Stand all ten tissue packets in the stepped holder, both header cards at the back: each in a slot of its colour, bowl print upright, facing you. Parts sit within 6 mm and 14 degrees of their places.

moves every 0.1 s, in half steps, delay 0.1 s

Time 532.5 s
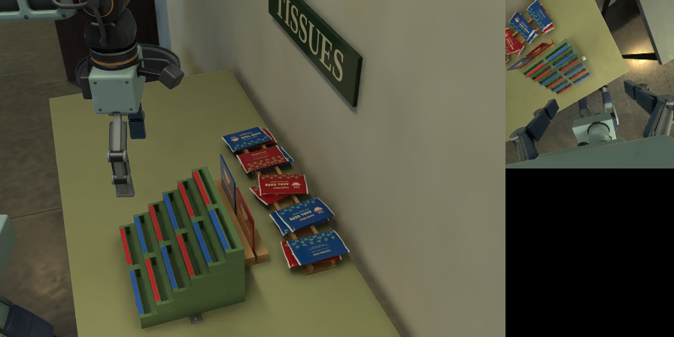C538 R451639430500600500503500400138e364585438

hold
R500496500
R500484500e500484500
R500470500e500468500
R500458500e500458500
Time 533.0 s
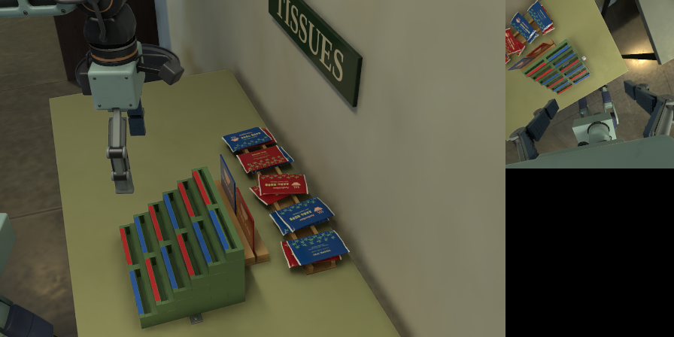C538 R451636430500600500503500400138e364582438

R500450500e502458501
R500450500e502458501
R500456500e500458500
R500458500e500458500
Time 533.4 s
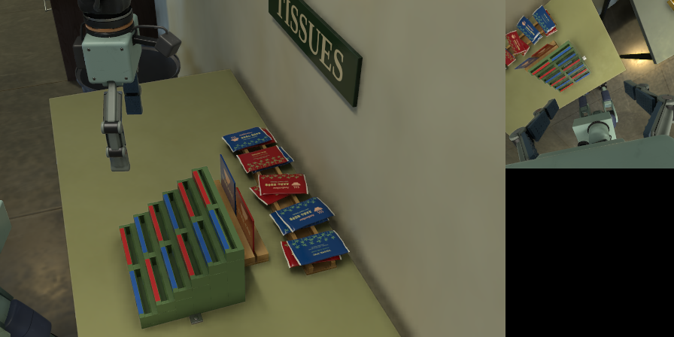C538 R451625430500600500503500400138e365572439

R500460500e500458500
R500460500e500460500
R500460500e500460500
R500462500e500460500
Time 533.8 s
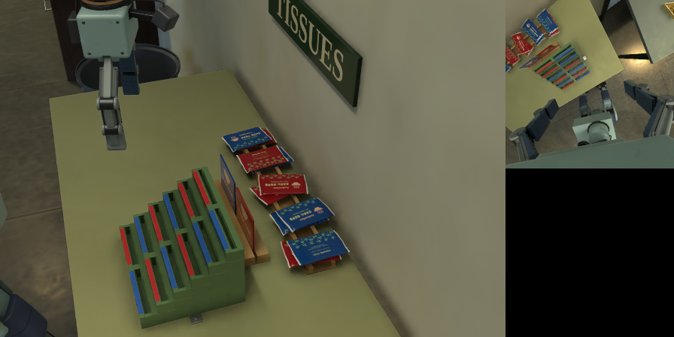C538 R451616430500600500503500400138e365563439

R500462500e500460500
R500468500e498460499
R500482500e498470499
hold
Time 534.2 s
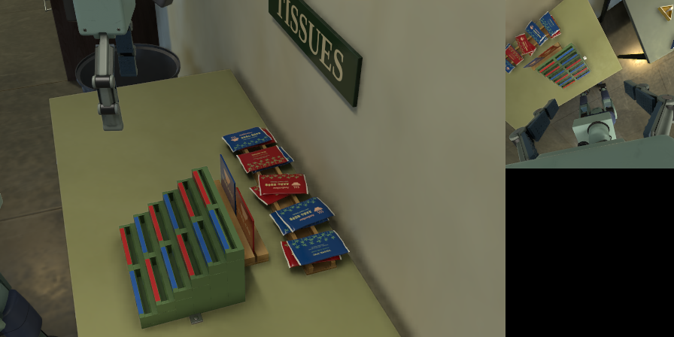C538 R451610430500600500503500400138e364555438

hold
hold
hold
hold
B502501504
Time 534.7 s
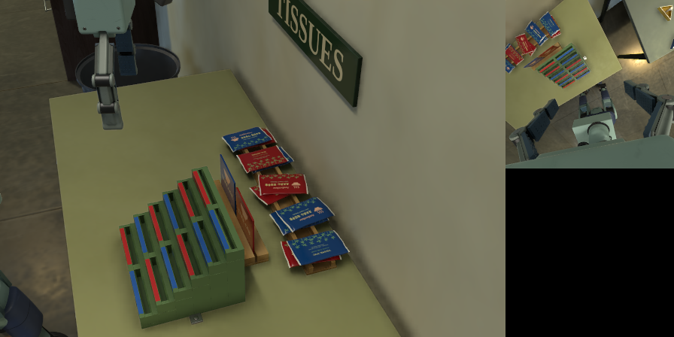C538 R451610430500600500503500400138e364555438

B506505517
B512510535
B518514550
B521516559
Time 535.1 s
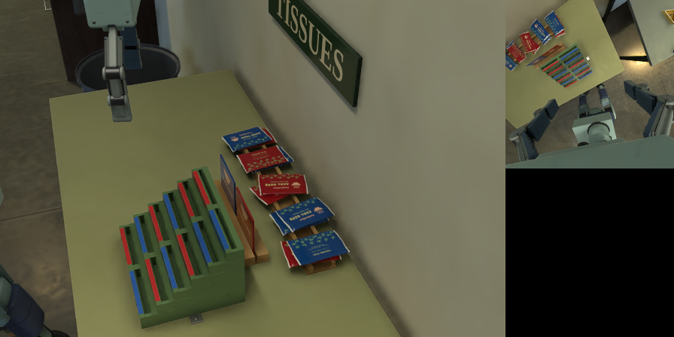C538 R455610440500600500510500400138e369555444

B522517562
B521516559
B518514550
B512509534
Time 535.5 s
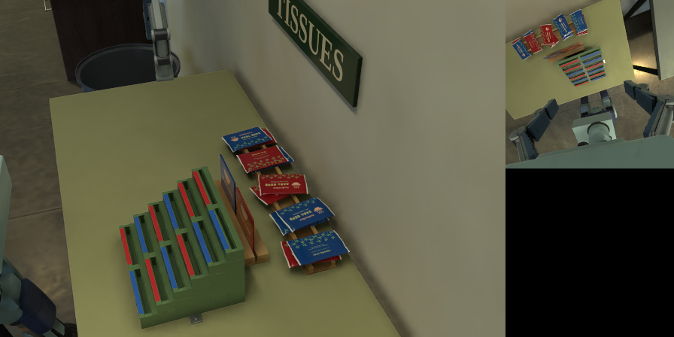C538 R462610469500600500528500404138e376555456

B505504516
hold
hold
R500500500
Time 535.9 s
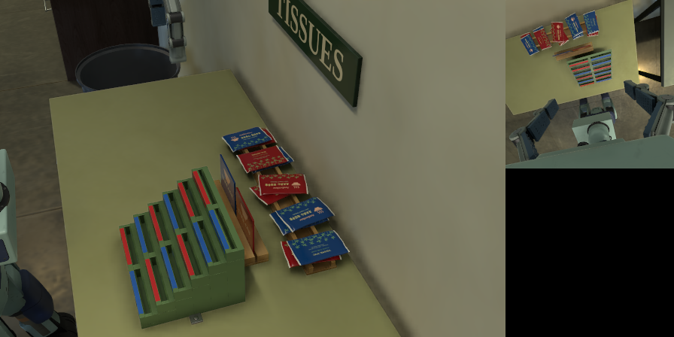C538 R462610475500600500532500405138e376555458

hold
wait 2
E495503
E474515
E442533
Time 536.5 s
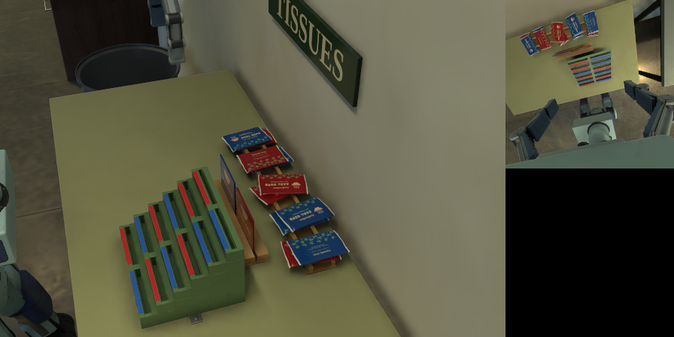C538 R462610475500600500532500405138e376555458

E411551
E393561
E394560
E413549
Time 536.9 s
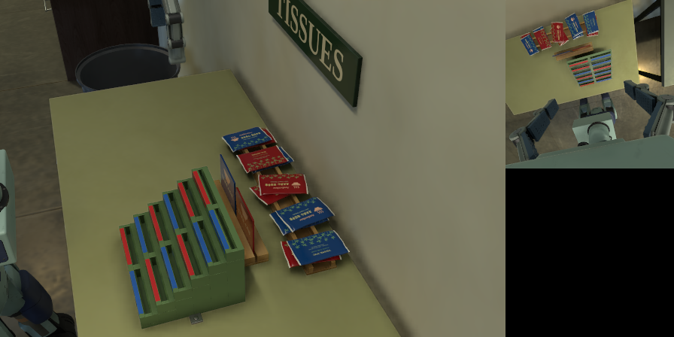C538 R462610475500600500532500405138e376555458

E447531
hold
hold
hold
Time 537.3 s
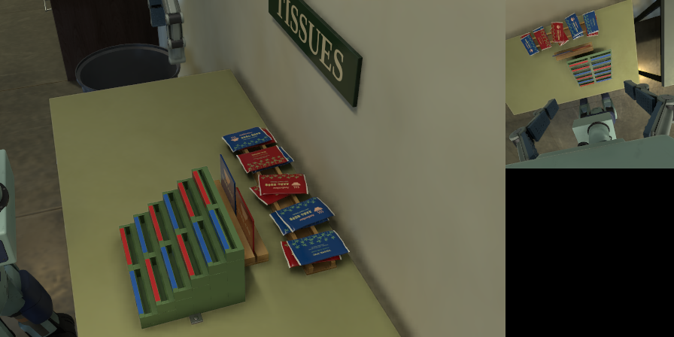C538 R462610475500600500532500405138e376555458

hold
hold
hold
R510516500500500500460
R522534502500500500460
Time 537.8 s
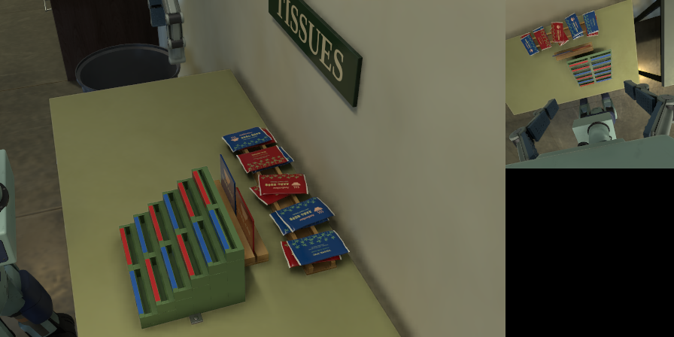C538 R463611475500600500532500405136e377555459

R538558501500500500460
R550576501500498500462
R558586501
R560590503
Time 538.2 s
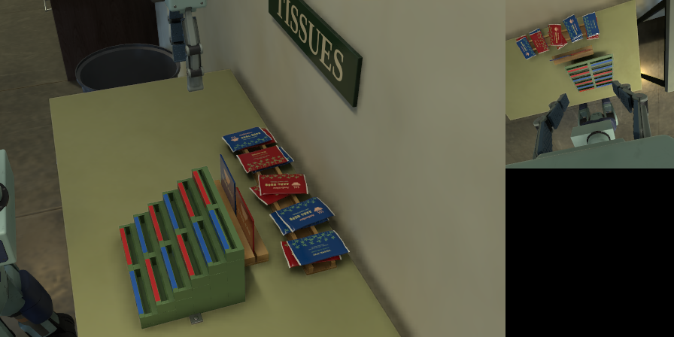C538 R473626476500600500533500406089e385557463

R560592503
R560592501
R562592503
R560590503500498498500
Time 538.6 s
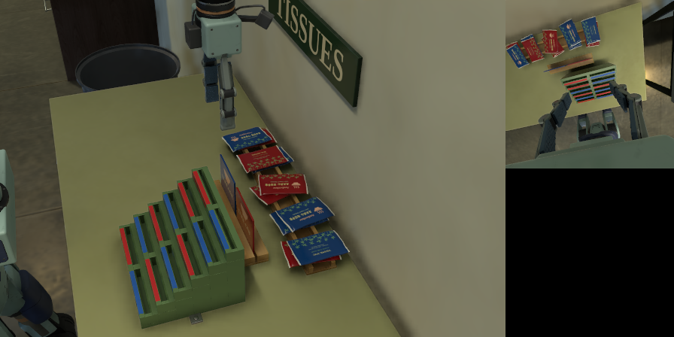C538 R486647476499600500533500406089e399563468

R560592503
R562590501
R562590503
R560590503500498498500
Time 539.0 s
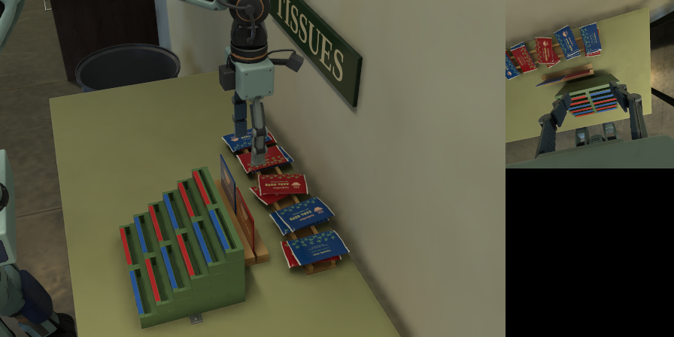C538 R499667476499600500533500406089e415573472

R560592503
R562590503
R562590501
R562592503
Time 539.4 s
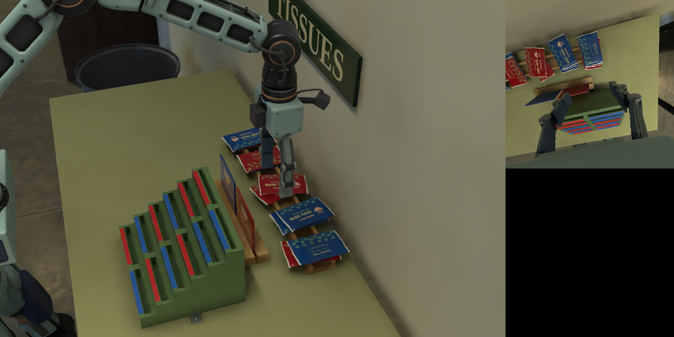C538 R512687477499600500534500406089e430587473

R562592503500498498500
R562590503
R558586503
R554582503
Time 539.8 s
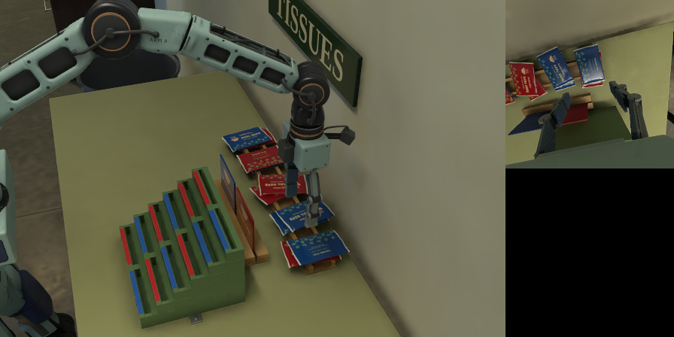C538 R525707477499600500535500406089e443607473

R546568501
R534554501
R520536502
R510524502
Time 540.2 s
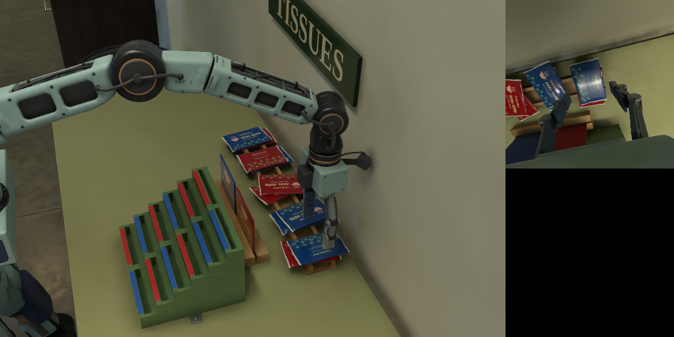C538 R532720477499600500535500406089e449623471

R504510500
hold
hold
hold
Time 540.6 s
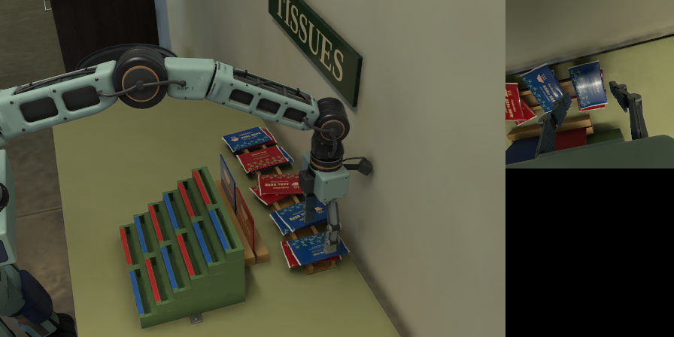C538 R533721477500600500535500406089e449624471

hold
R500514504
R500528504500502500500
R500534504
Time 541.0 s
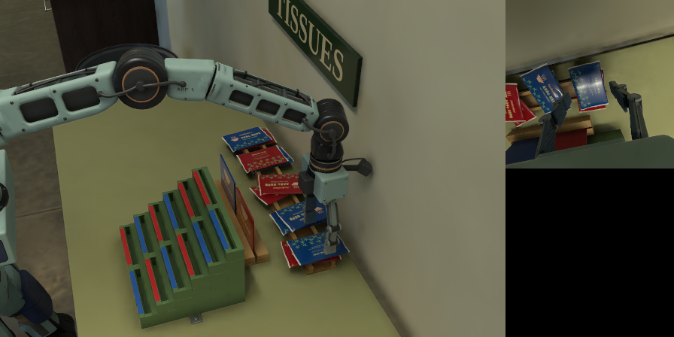C538 R533724478500600500534500406089e450626471

R500532502
R498528500
R500520500500500498468
R500512500
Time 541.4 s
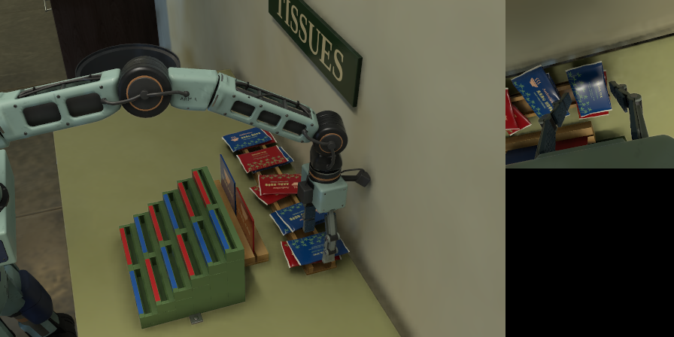C538 R533730478500600500534500406086e450629472

hold
hold
hold
hold
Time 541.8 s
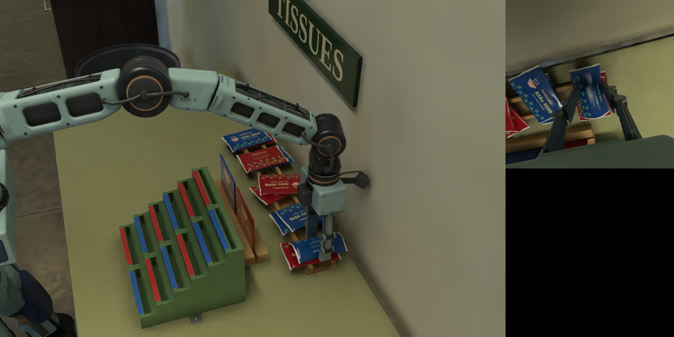C538 R533730478501600500534500406057e450629472

hold
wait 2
R500492500
R498480500
R494462496
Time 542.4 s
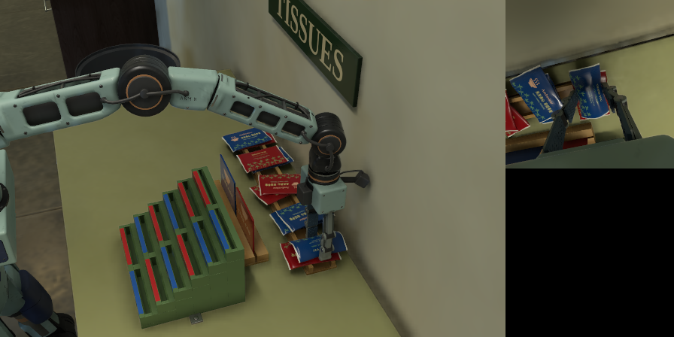C538 R533728478501600500534500406057e450627472

R488444490
R474428483e478424506
R461420475500502502500
R453416465
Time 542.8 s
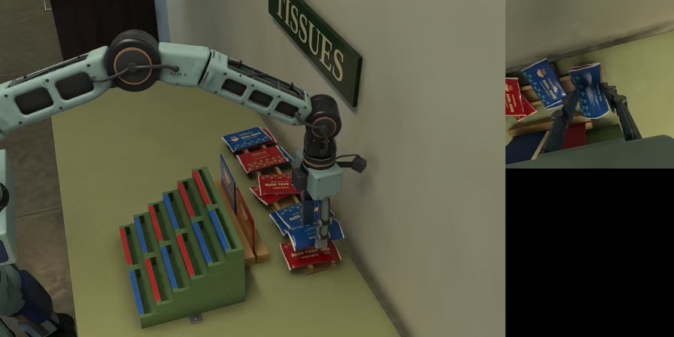C538 R527714475501600500534500406057e445611472

R445420459
R435428453
R429440449
R423454444500500502500
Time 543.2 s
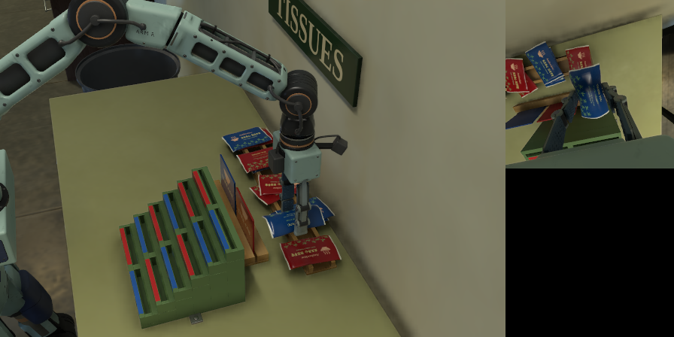C538 R514698465501600500534500406057e434590469

R421466442
R421480444
R427490447
R439498455
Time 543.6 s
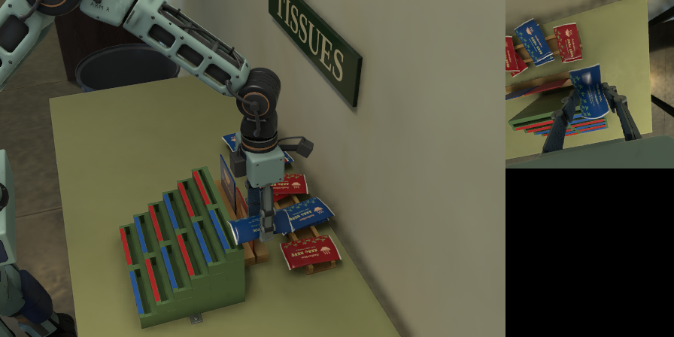C538 R497693453501600500533500406057e422577464

R451504465500502502500
R470510479
R488510490
R496508496
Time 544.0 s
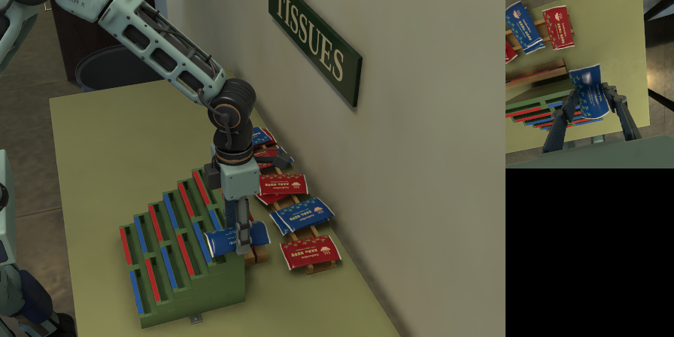C538 R490694447501600501533500406057e418573461

hold
hold
hold
hold
R500508500
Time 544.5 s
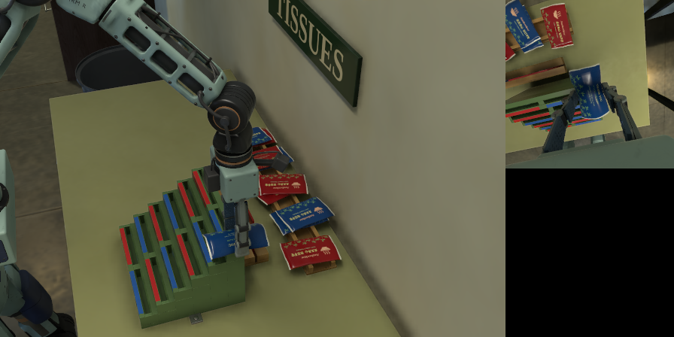C538 R490695447500600500533500405057e419574461

R500514500498502500500
R500514502
R500508502500500500533
R500504500
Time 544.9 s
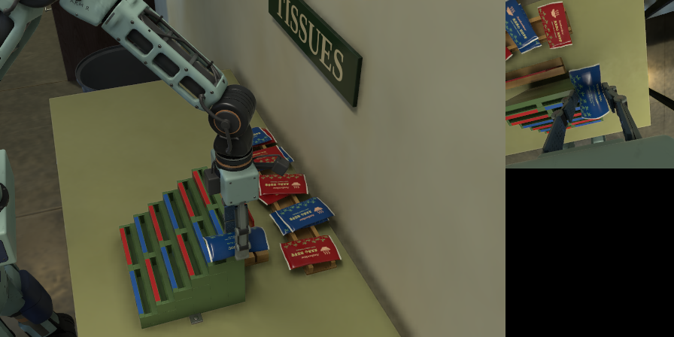C538 R490697447500600499532499405057e420575462

hold
R500500500
hold
hold
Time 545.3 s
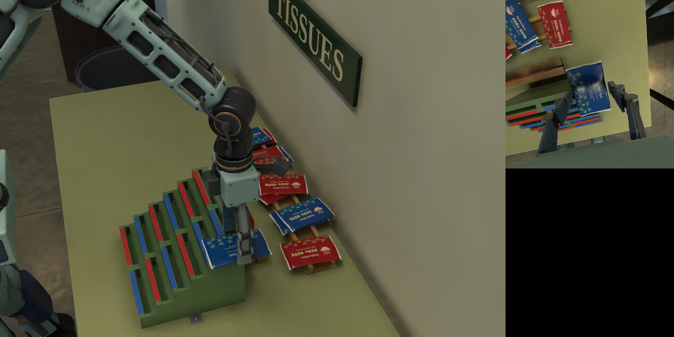C538 R490697447500600500532500405090e420575462

hold
R500500500504502502500
R502498498512502504500
R504496492522500508500
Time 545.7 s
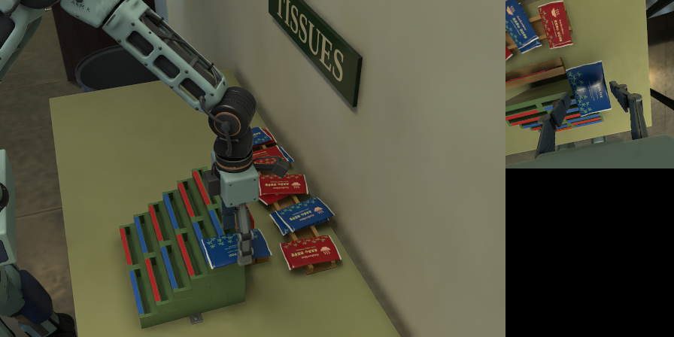C538 R490697447499600502531502405090e421575460

R504496488528498509500
R506498482532500511500
R510500476534500511500
R511500472536500511500
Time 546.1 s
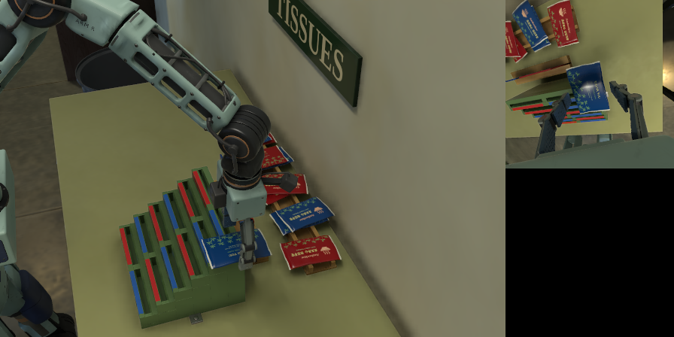C538 R491697444491597523530525408090e427581447

R509500472536500511500
R509500474536500511500
R510502476534500511460
R506510482534502511460
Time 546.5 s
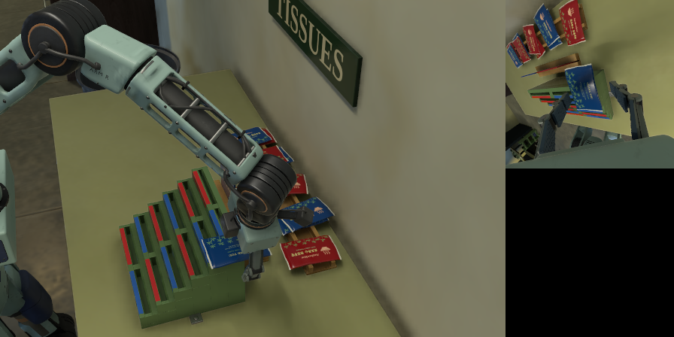C538 R493697438483586548527551419090e435594432

R504516490534502511460
R502518494532500509461
R502516498530500509500
R498512508526500507500
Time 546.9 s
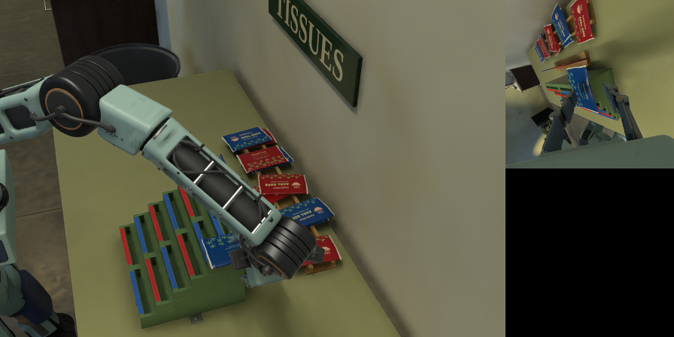C538 R494700436477569568522572434048e440611420

R494508516520500506500
R494504516514500504500
R496502512508500504500
hold
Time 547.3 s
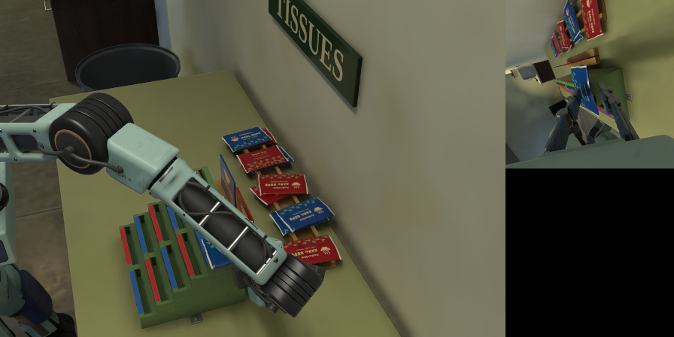C538 R493701438474558577519581445042e441618417

hold
hold
hold
hold
R494502508502502500500
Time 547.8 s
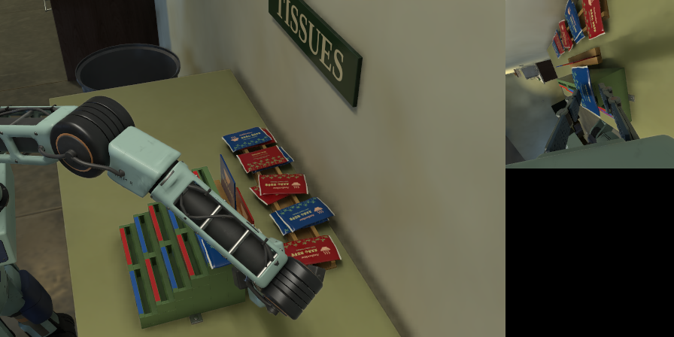C538 R493701439474558577518582445042e441618417

R488506514
R490504518e500484514
R492500518
R496492512
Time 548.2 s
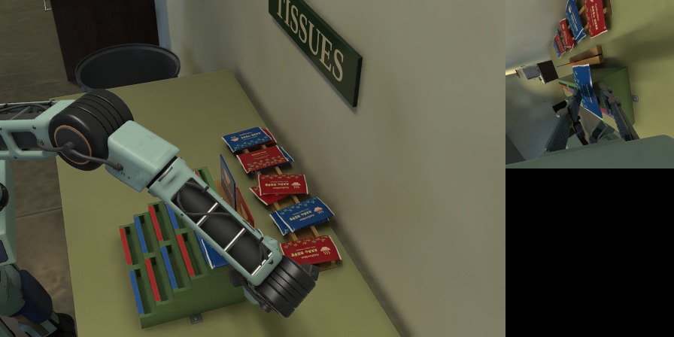C538 R491702442474557578518582446042e441615419

R498484504
R500474502
R500468502
R498470504
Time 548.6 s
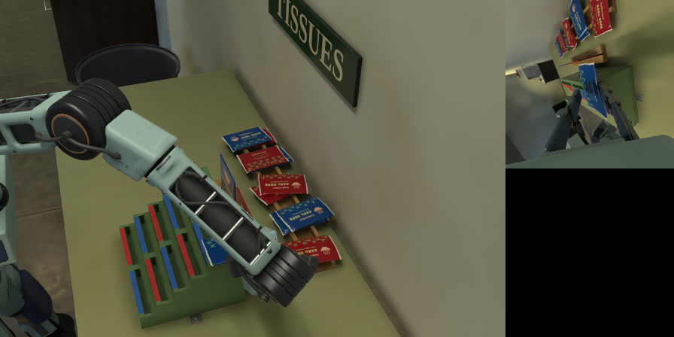C538 R491697443474557578518582446042e440611420

R498474504500500500465
R498484504
R500492504
hold
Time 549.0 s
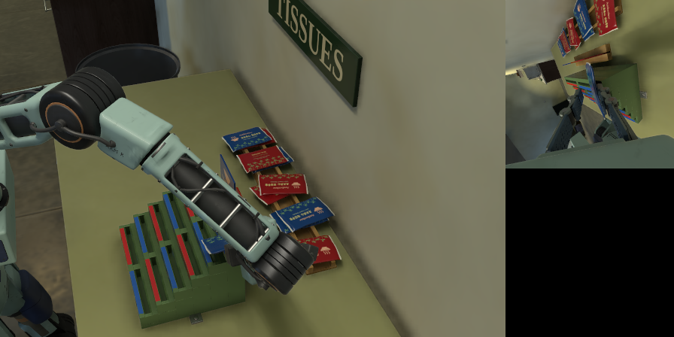C538 R490693444474557578518582445021e439608421

hold
hold
R498500500
R496492500498502500500
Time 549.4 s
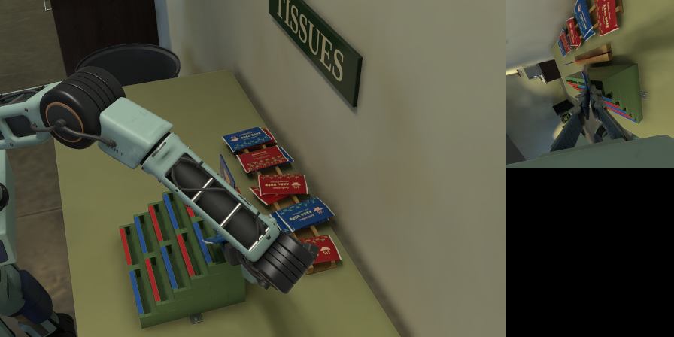C538 R490693444474557578518582446003e439608421

R492482500494504500500
R484480502486508502500
R476482502478514502500
R468482503472518503500
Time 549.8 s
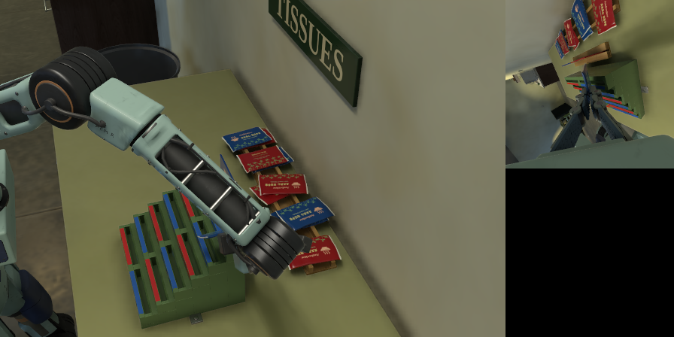C538 R487689444479564573513576437003e434597425

R464482503468520505500
R462484503468520505500
R462484503468520505500
R462484503468520505500
